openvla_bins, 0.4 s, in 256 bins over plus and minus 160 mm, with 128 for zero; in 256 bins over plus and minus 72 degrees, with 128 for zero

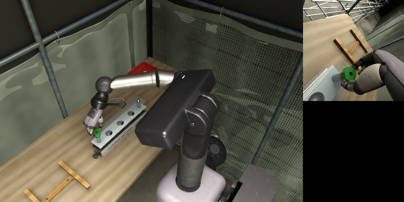R -220 127 1073, 1 70 72, -58 59 -56, 13, tips 12 21 104, 12 58 106, 6 37 59, -9 33 53. Base. Camera 977, -1 -71 -71

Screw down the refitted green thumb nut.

127 128 128 128 180 180 1 128 128 128 128 128 128 128 128 125 128 128 126 128 128 128
